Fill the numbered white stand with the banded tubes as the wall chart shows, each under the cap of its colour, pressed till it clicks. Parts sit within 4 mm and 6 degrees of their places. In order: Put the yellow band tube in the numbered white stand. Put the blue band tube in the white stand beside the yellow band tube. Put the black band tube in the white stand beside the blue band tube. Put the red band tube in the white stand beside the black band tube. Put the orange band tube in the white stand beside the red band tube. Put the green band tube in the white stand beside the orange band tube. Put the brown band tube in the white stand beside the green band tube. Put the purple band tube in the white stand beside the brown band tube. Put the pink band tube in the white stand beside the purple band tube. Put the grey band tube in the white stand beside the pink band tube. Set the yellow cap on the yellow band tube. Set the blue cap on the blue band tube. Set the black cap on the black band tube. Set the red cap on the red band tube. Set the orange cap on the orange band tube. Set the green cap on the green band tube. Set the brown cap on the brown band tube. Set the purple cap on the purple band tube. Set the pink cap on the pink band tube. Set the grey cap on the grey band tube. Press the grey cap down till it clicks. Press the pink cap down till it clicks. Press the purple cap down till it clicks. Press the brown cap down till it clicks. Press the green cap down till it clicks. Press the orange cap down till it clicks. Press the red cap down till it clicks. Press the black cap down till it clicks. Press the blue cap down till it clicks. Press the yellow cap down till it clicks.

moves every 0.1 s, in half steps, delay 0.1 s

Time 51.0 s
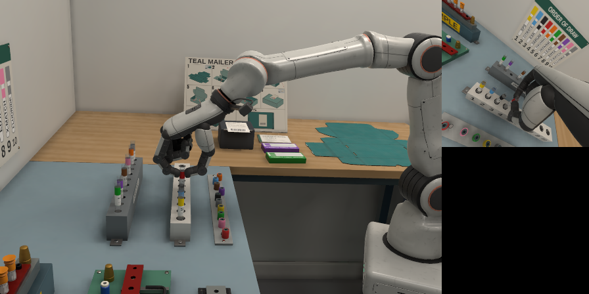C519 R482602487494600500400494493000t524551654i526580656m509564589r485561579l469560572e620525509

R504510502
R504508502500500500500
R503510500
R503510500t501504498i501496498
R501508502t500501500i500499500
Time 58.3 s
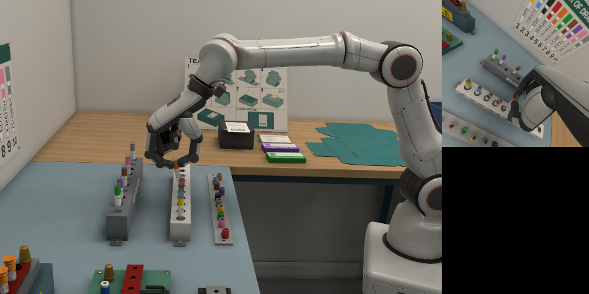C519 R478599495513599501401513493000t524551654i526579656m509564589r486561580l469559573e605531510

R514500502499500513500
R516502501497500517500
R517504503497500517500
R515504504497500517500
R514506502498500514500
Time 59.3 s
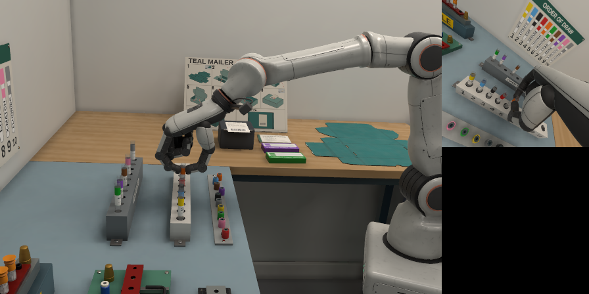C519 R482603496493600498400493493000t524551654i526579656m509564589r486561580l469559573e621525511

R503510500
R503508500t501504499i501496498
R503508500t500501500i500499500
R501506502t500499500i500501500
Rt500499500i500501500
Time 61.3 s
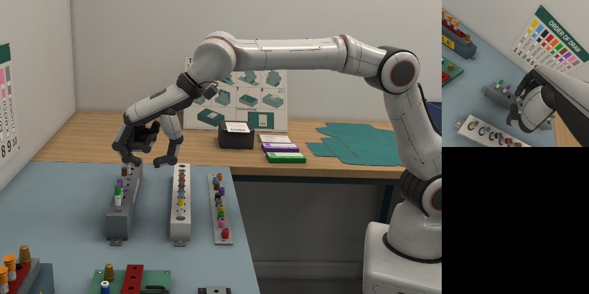C519 R462591473495600500400495492011t524544655i525590657m509561605r486557593l470555584e601534504

R445498434
R462516454498500501500
R480534475
R493542490500500503500
R500538497
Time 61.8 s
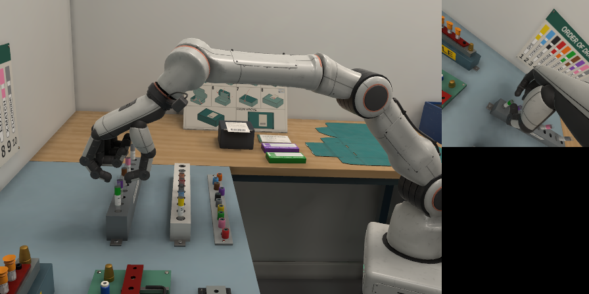C519 R451596459496600500400496492011t524544655i525590657m509561605r486557593l470555585e585547496

R503522500
R502506503
hold
hold
hold
R502500503t500505500i500495500
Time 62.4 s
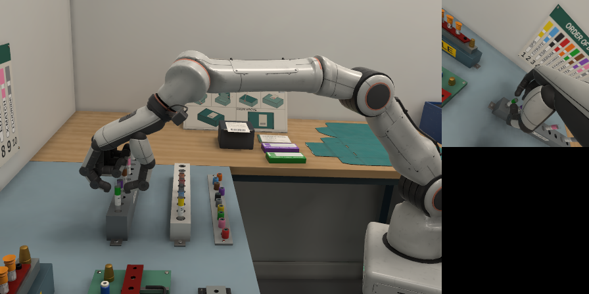C519 R451600459495600500400495492011t524544655i525590657m509561605r486557593l470555585e586546496

hold
R502500503i500495500
Rt500503500i500495500
Ri501495500
Rt500503500i501494500
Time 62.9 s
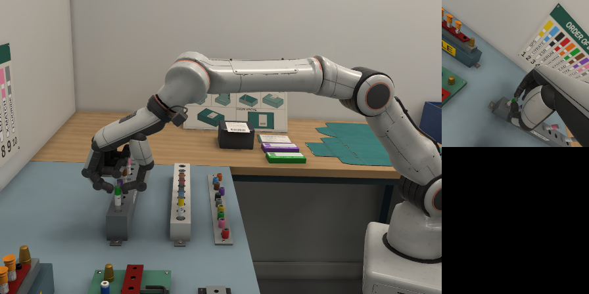C519 R451601460495600500400495492002t524549655i525584657m509561605r486557593l470555585e586546496

Rt500504500i501494500
R503494500t500501499i500498499
R503478500t501503497i501497497m500501498r500500498l500500498
R504458502t501506496i501494495m500500495r500500496l501500496
R506442505r500500496
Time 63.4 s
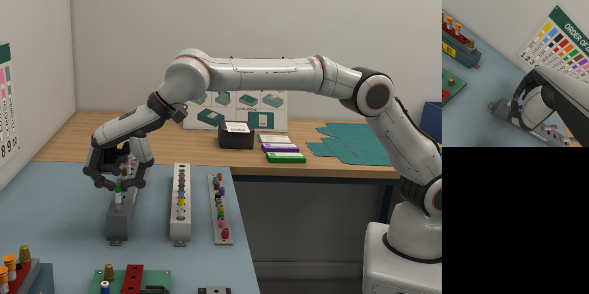C519 R451598459495600500400495492000t524551654i526580657m509562604r486557592l470556583e586546496

R511438509t501507497i501493497m500500495r500500496l501501496
R529458526499500496500m500500496r500500496l501501496
R546480546500500490500m500500496r500501496
R552498569501500487500m500500496r500501496l500501497
R549504585501500487500m500500496r499501496l500501497
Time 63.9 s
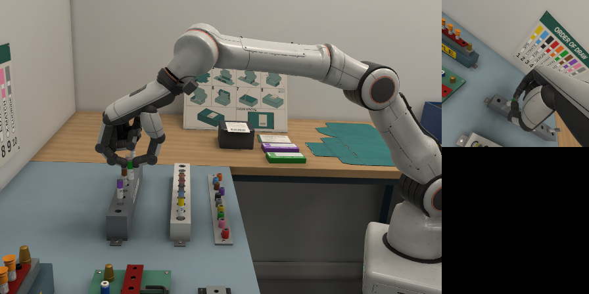C519 R457588466499600500400499492000t525551654i526580656m509562596r486558586l470557577e589542499

R543508597501500487500m500500496r499501496l500501497
R534508599501500487500m500501496l500501497
R533512594501500487500r500502498l500501498
R536514585502500489500m500502498r500502498
R539516571501500492500
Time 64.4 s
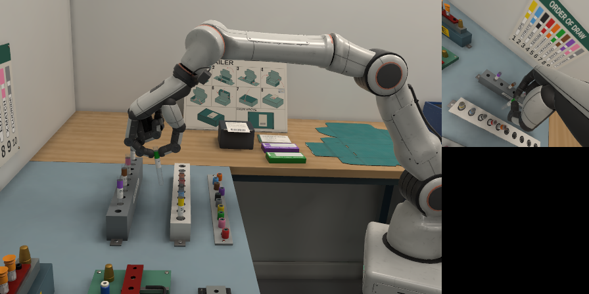C519 R468591491509600500401509492000t525551654i526580656m509563590r486559581l469559573e596536508

R541518557501500494500
R539520544501500494500
R534516530502500496500
R522508516
hold
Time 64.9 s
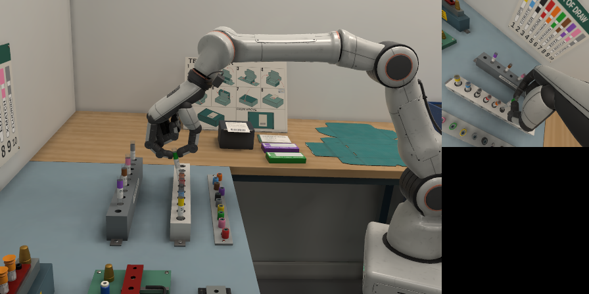C519 R477596504513599501401513492000t525551654i526580656m509564589r486560580l469559573e604532512

R503498500
hold
hold
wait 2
R501500502
R501504504
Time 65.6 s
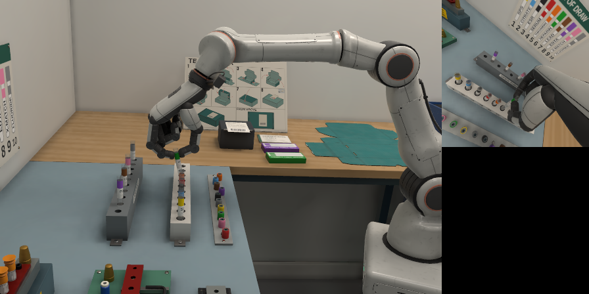C519 R477596504514599501401514492000t525551654i526580656m509564589r486560580l469559573e604531512

R501506504
R502506503
R504504502
R501502502
R501502502
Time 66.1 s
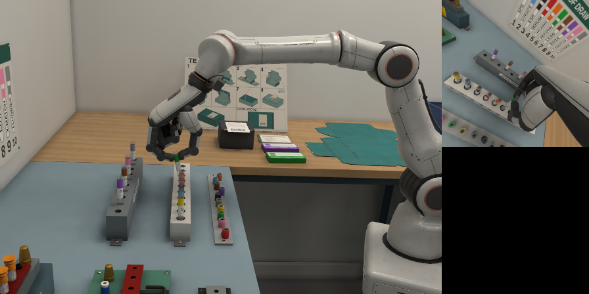C519 R477598504514599501401514492000t525551654i526580656m509564589r486560580l469559573e604531512

R501502502
R503502500
R506502501499500506500
R511504502500500510500
R517502503499500513500
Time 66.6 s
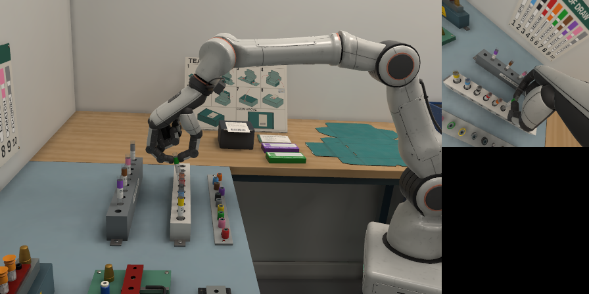C519 R477599504511599501401512492000t525551654i526580656m509564589r486560580l469559573e605531512

R518502502499500516500
R516502501497500517500
R514504502499500516500
R512506503499500513500
R511506502498500511500
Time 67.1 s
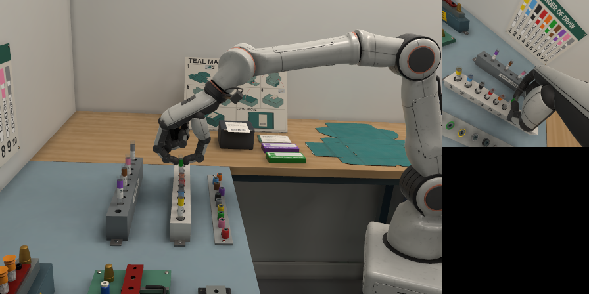C519 R480601505498600500400498492000t525551654i526580656m509564589r486560580l469559573e616526513

R511508502499500508500
R508508501499500506500
R506510501
R503510500
R503510500
